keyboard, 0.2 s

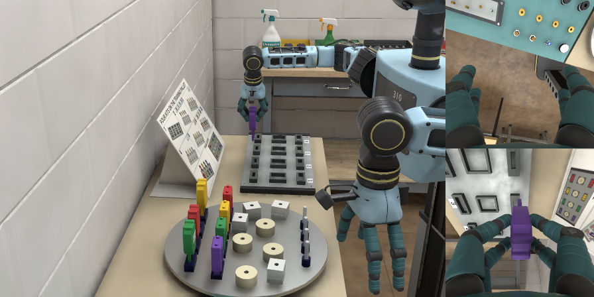R 95 677 1755, 2 97 22, -99 0 10, 18, tips 19 -16 131, 19 19 131, -19 18 131, -19 -17 131. L 218 505 691, 0 100 0, -16 0 99, 112, tips 19 66 131, 19 -66 131, -19 -66 131, -19 66 131. Base. Camera 843, -1 42 91, 100 2 0

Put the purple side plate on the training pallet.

R> d8 f10 w52 x15
